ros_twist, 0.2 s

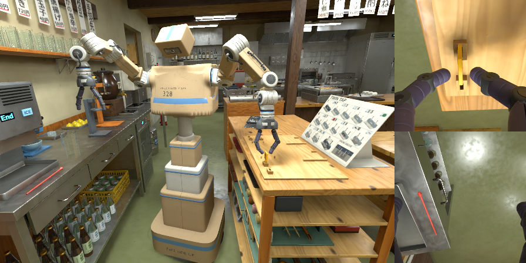R 489 -282 1140, 0 0 -100, 0 100 0, 126, tips 0 -74 146, 0 74 147. L 356 520 931, 17 4 -98, -24 97 0, 21, tips 0 19 146, 0 -19 147. Base. Camera 1240 477 1296, -91 -29 -30, -29 96 -4

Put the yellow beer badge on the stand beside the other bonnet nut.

right_twist: {linear: {x: 0.000, y: 0.000, z: 0.000}, angular: {x: 0.00, y: 0.00, z: 0.00}}
right_gripper: {position: 0.126}
right_thumb: {thumb_x: 0.000, thumb_y: 0.000, thumb_z: 0.000}
right_index: {index_x: 0.000, index_y: 0.000, index_z: 0.000}
left_twist: {linear: {x: -0.002, y: 0.001, z: -0.043}, angular: {x: 0.00, y: 0.00, z: 0.00}}
left_gripper: {position: 0.022}
left_thumb: {thumb_x: 0.000, thumb_y: 0.000, thumb_z: 0.000}
left_index: {index_x: 0.000, index_y: 0.000, index_z: 0.000}
cmd_vel: {linear: {x: 0.000, y: 0.000}, angular: {z: 0.00}}
